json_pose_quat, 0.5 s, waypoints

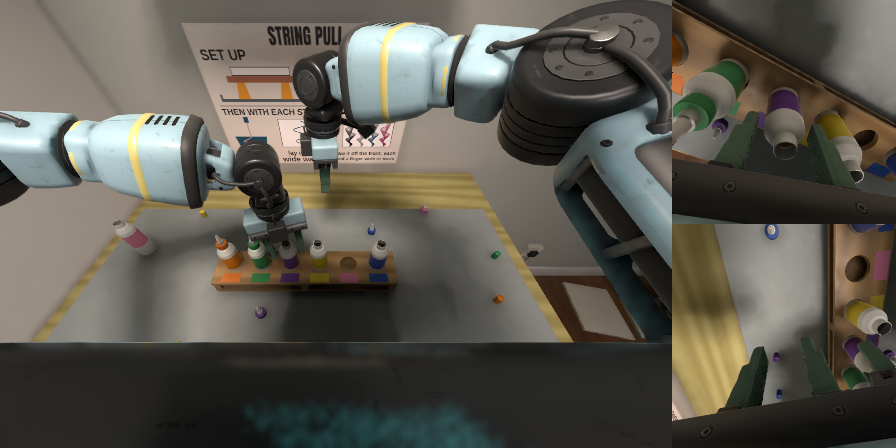R 539 27 1067, -1 1 -100, -99 -11 1, 35. L 407 110 980, -8 -7 -99, 27 -96 4, 51. Base. Head 0 50. Camera 129 0 1406, 64 0 -77, 0 -100 0
{"right": {"position": [0.539, 0.027, 1.067], "rotation": [0.000, -0.744, 0.668, 0.008], "gripper": 0.035}, "left": {"position": [0.407, 0.110, 0.980], "rotation": [0.028, 0.990, 0.133, -0.045], "gripper": 0.051}, "base": [0.000, 0.000, 0.000], "head": [0.001, 0.879]}

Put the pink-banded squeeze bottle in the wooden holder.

{"right": {"position": [0.553, -0.023, 1.046], "rotation": [0.005, -0.872, 0.489, 0.007]}, "left": {"position": [0.409, 0.121, 1.037], "rotation": [0.029, 0.989, 0.138, -0.041]}}
